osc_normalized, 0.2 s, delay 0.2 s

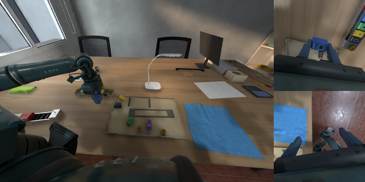R 340 -402 976, 0 1 -100, -81 -59 -1, 110. L 356 386 867, 0 -1 -100, 93 36 0, 44. Base. Head 24 40. Camera 107 35 1228, 70 31 -64, 41 -91 0

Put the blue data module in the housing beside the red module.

[0.000, 0.000, 0.000, 0.000, 0.000, 0.000, -1.00, -0.203, 0.309, 0.000, -0.011, 0.003, 0.056, 0.38, 0.000, 0.000, 0.000, 0.000, 0.000]
